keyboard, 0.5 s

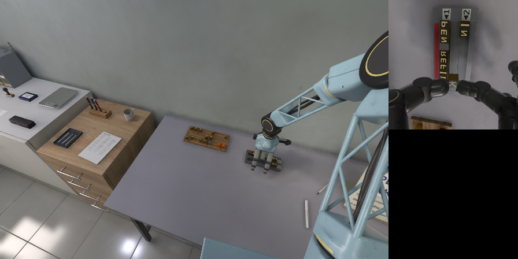R 358 808 597, 9 99 14, -31 17 -93, 10, tips 0 -18 158, 30 95 176, 0 15 160, -30 94 176. Camera 1645, 0 72 69, 100 0 0

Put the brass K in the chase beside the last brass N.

> d40 f27 s23 i2 l1 x10
